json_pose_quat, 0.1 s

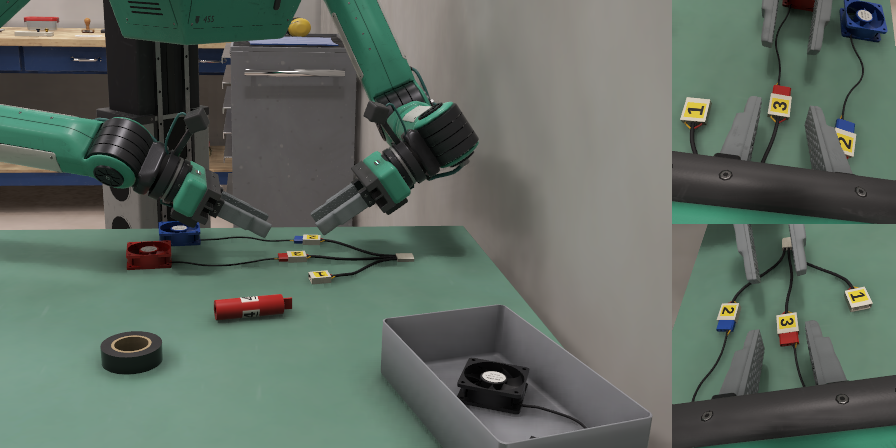R 390 -218 56, 55 68 -49, 77 -63 0, 36. L 447 -148 58, -52 -64 -57, -77 64 -1, 39. Base. Camera 1173 -978 394, -62 73 -30, 76 65 2
{"right": {"position": [0.390, -0.218, 0.056], "rotation": [0.217, -0.780, -0.369, -0.457], "gripper": 0.036}, "left": {"position": [0.447, -0.148, 0.058], "rotation": [0.419, 0.375, -0.803, 0.200], "gripper": 0.039}, "base": [0.000, 0.000, 0.000]}

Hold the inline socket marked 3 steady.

{"right": {"position": [0.397, -0.210, 0.044], "gripper": 0.033}, "left": {"position": [0.441, -0.156, 0.044]}}
